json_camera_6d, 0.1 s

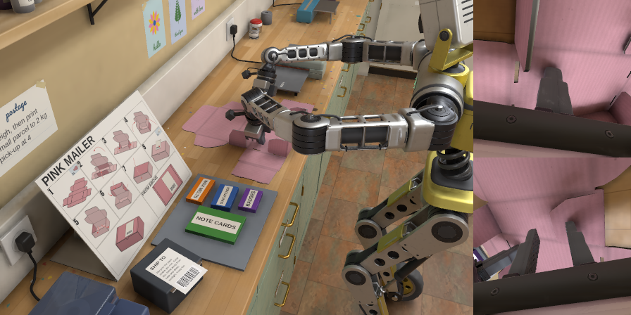R 73 -149 1581, -22 97 13, 35 -4 94, 35. L 82 -57 1485, 16 53 83, 38 -81 45, 0. Base. Camera 862, 0 -80 -60
{"right": {"position": [0.073, -0.149, 1.581], "rotation": [-0.911, -0.251, 0.329, 0.350, -0.044, 0.936], "gripper": 0.035}, "left": {"position": [0.082, -0.057, 1.485], "rotation": [-0.910, -0.248, 0.331, 0.383, -0.809, 0.447], "gripper": 0.000}, "base": [0.000, 0.000, 0.000]}

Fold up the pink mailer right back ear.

{"right": {"position": [0.070, -0.159, 1.579], "rotation": [-0.918, -0.237, 0.319, 0.357, -0.141, 0.923], "gripper": 0.035}, "left": {"position": [0.083, -0.050, 1.490], "rotation": [-0.910, -0.242, 0.338, 0.382, -0.807, 0.451], "gripper": 0.000}, "base": [0.000, 0.000, 0.000]}
